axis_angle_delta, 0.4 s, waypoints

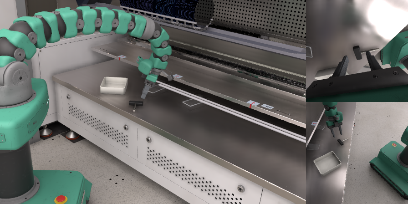R 502 453 456, -34 4 -94, -10 -99 0, 54. Camera 473 -1099 1135, 4 91 -42, 100 -3 4

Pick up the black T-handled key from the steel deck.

position: -1.4 0.2 -4.8; rotation: -0.01 0.06 1.00 0.5
